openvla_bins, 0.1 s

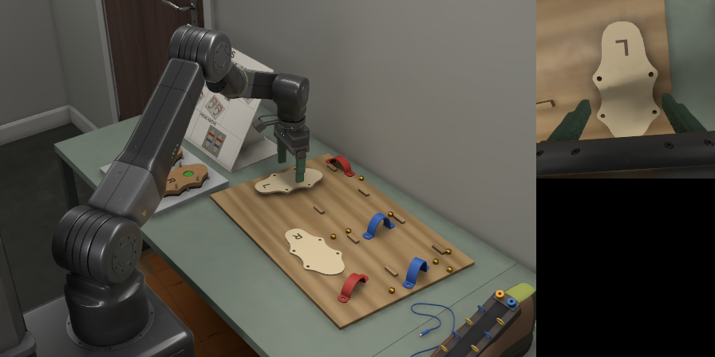R 59 -28 1862, 0 83 55, -42 -50 76, 92. Base. Camera 1071, -1 -83 -55

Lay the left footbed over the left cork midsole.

128 134 132 128 128 128 214 128 128 128
